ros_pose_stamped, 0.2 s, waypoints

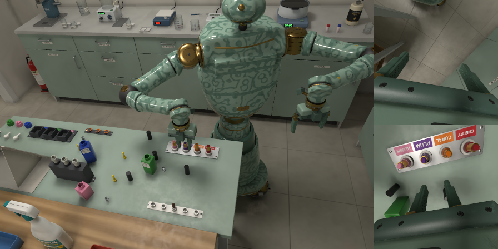R 366 -320 100, -1 0 -100, 35 94 0, 35. L 399 198 133, 0 0 -100, 0 100 0, 110. Base. Camera 1125 -323 952, -72 2 -69, 12 99 -9
right_pose: {position: {x: 0.3655, y: -0.3198, z: 0.1001}, orientation: {x: -0.180, y: -0.984, z: 0.001, w: 0.003}}
right_gripper: {position: 0.0354}
left_pose: {position: {x: 0.3991, y: 0.1984, z: 0.1325}, orientation: {x: 0.000, y: -1.000, z: 0.000, w: 0.000}}
left_gripper: {position: 0.1100}
base: {forward: 0.0000, left: 0.0000, turn_left: 0.000}

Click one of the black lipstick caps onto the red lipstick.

right_pose: {position: {x: 0.4141, y: -0.3244, z: 0.0886}, orientation: {x: -0.180, y: -0.984, z: 0.002, w: 0.001}}
left_pose: {position: {x: 0.3990, y: 0.1984, z: 0.1324}, orientation: {x: 0.000, y: -1.000, z: 0.000, w: 0.000}}
